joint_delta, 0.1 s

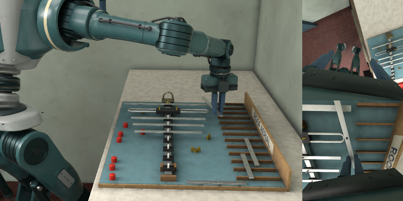R joints 61 84 -77 88 -93 74 -42, 389 -532 67, 0 0 -100, 73 -68 0, 11. L joints 110 14 -81 101 -68 99 -90, 352 -10 336, 0 0 -100, 0 -100 0, 110. Torso joints 385. Base. Camera -775 -1076 564, 77 54 -34, 57 -82 0

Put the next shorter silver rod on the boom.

R477587494589519473319489
